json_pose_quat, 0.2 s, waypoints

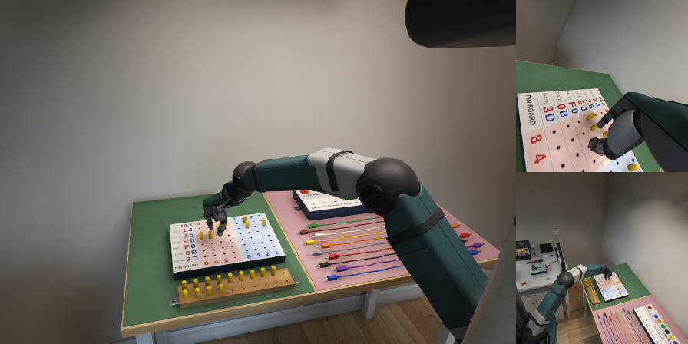R 566 482 83, 0 0 -100, 74 67 0, 11, tips 14 29 124, 15 68 127, 6 43 74. Camera -274 411 692, 89 -5 -45, -4 -100 3
{"arm": {"position": [0.566, 0.482, 0.083], "rotation": [0.001, 0.403, 0.915, 0.001], "gripper": 0.011, "thumb": [0.014, 0.029, 0.124], "index": [0.015, 0.068, 0.127], "middle": [0.006, 0.043, 0.074]}}

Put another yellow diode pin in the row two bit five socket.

{"arm": {"position": [0.533, 0.477, 0.086], "rotation": [0.000, 0.389, 0.921, 0.000], "gripper": 0.010, "thumb": [0.015, 0.030, 0.124], "index": [0.015, 0.065, 0.126]}}
